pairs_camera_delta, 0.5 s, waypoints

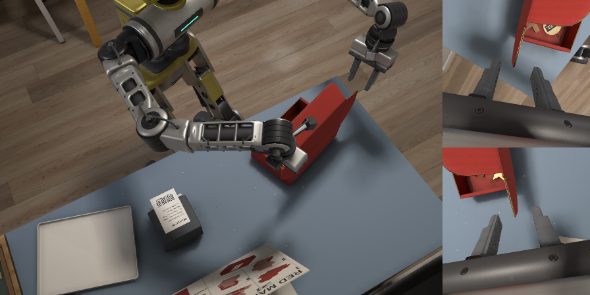R 166 36 1101, 23 30 93, 74 56 -36, 44. L 389 -186 1210, -12 65 75, -74 -56 37, 44. Base. Camera 1235, -4 -47 -88

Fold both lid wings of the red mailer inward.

R: position x=+2 y=+6 z=+35 rotation rx=-1.1 ry=+2.1 rz=+0.8 grip=-13 | L: position x=-6 y=+21 z=+27 rotation rx=-0.8 ry=+1.5 rz=-0.2 grip=-13 | base forward=+0 left=+0 turn_left=+0.0
